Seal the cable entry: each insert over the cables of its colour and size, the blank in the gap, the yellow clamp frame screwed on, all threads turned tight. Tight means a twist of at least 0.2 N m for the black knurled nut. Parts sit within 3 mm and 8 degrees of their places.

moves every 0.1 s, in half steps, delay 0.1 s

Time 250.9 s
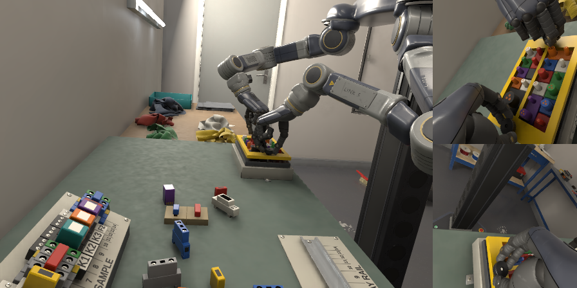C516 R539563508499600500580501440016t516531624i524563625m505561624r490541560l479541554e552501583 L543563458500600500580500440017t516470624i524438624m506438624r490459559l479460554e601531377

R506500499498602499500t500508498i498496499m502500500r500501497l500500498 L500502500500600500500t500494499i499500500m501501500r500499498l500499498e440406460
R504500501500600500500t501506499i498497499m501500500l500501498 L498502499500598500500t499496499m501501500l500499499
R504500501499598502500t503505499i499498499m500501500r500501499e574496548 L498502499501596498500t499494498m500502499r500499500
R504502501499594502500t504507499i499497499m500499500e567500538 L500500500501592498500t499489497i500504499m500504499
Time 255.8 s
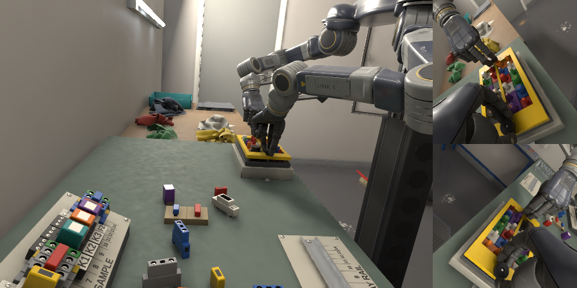C516 R540563508500600501509501400020t512529624i524564625m506564625r490541557l478542551e571502598 L543563458500600499509499400020t515471624i523437625m506436624r490458557l478458551e587511367

R504500501499588502500t504512497i499496499m500494498e566542515 L497500500501586498500t499488496
R506500499499586502500 L499498502500586500500t499486496i499506498m500507498
R504500498497586500500t504516496i499493498m500491497 L499498502500586500500t499480494i499509498m500510497
R504500498499592502500t505522493i499490497m499488495e556608459 L499498502500592500500t501469488i498514495m499515494r500500501e420480560
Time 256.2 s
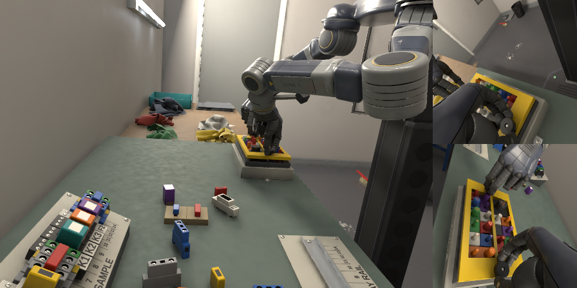C516 R540563508501600501441501419018t513530624i524564625m506564625r490543556l478542551e587513600 L543564457500600500441500419018t515470624i524438624m506437624r490457556l478458551e569508377

R504498498499600502500t504520493 L500498503500600500500i498514495m499514494
R502498497499608502500t502509497i499496499m500495498 L500498503500608500500t500485496i499506498m500507497r500499500e420470577
R501498496499612502500t499499500i499501500m501500500 L500498503501610498500t501501500i500499500m501500500r500500499
R502496497499584502500t499498500i499502500m501502500 L499498504501582498500t501502500i500497500m500498500
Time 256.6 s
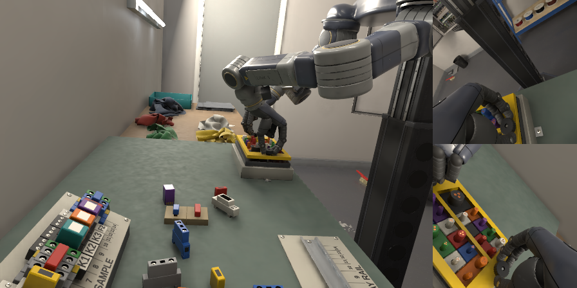C516 R540563508501600501404501473018t514530624i524564625m506563625r490543556l478542551e593533588 L543564457499600499404499474018t514471624i524438624m506438624r490457556l478458551e557504388

R503496500499540502500t500498500i500503500m500503500 L500498503501538498500t500502500i500497500m500497500
L500496500500512500500
R501498498t501499500m500501500
hold
